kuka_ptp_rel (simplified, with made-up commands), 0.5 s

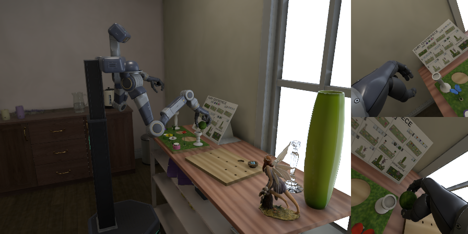R joints 44 31 -51 102 16 -84 16, 526 -222 166, 0 -1 -100, 100 -1 0, 51, tips 15 14 124, 24 80 125, 6 80 125, -11 43 56, -22 42 51. L joints 83 39 -46 135 56 -92 3, 402 300 334, 34 -4 -94, -93 11 -34, 28, tips 15 -26 124, 23 -68 125, 6 -69 125, -10 -41 66, -21 -39 59. Torso joints 651. Base. Camera -204 -1652 638, 34 90 -25, 93 -36 -2

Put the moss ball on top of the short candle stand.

R: PTP_REL {A1 -2.75, A2 -2.94, A3 -1.95, A4 1.91, A5 -3.68, A6 -0.06, A7 3.26}
R: GRIP(35.7)
L: GRIP(28.1)
